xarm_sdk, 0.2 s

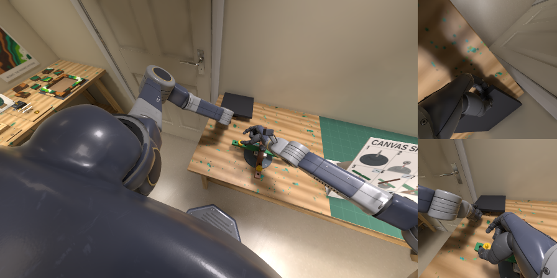R 479 104 133, -18 67 -72, 96 27 0, 23, tips 15 20 124, 15 74 125, 6 43 74, -10 40 66, -21 39 60. L 646 296 62, 95 27 -18, 20 -7 98, 11, tips 18 -45 122, 24 -72 126, 7 -69 127, -10 -42 60, -21 -40 55. Base. Head 34 57. Camera 92 40 677, 44 30 -84, 56 -83 0
right.set_servo_cartesian([479.5, 103.8, 132.7, 179.7, -43.7, 105.7])
right.set_gripper_position(206)
right.move_thumb(15.0, 20.1, 124.1)
right.move_index(14.8, 73.7, 125.2)
right.move_middle(6.5, 43.0, 73.6)
right.move_ring(-9.8, 40.1, 66.0)
right.move_little(-21.3, 38.6, 59.9)
left.set_servo_cartesian([646.4, 296.0, 61.8, 100.3, -6.9, 104.6])
left.set_gripper_position(97)
left.move_thumb(17.7, -44.7, 122.0)
left.move_index(23.8, -72.1, 125.7)
left.move_middle(6.8, -69.3, 127.1)
left.move_ring(-9.6, -41.6, 60.3)
left.move_little(-21.2, -40.4, 54.7)
base.move(0.0, 0.0, 0.0)
head.move(34.1, 57.3)

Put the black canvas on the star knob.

right.set_servo_cartesian([479.4, 103.9, 132.7, 179.7, -43.7, 105.7])
right.set_gripper_position(211)
right.move_thumb(15.2, 20.3, 124.2)
right.move_index(14.8, 73.5, 125.2)
right.move_middle(6.4, 43.3, 73.6)
right.move_ring(-9.8, 41.0, 66.1)
right.move_little(-21.1, 38.6, 60.0)
left.set_servo_cartesian([646.5, 295.9, 61.8, 100.2, -6.8, 104.6])
left.set_gripper_position(0)
left.move_thumb(18.7, -60.1, 114.2)
left.move_index(23.8, -69.9, 125.1)
left.move_middle(5.7, -55.1, 122.8)
left.move_ring(-9.7, -41.5, 59.6)
left.move_little(-20.9, -40.4, 54.9)
base.move(0.0, -0.1, 0.0)
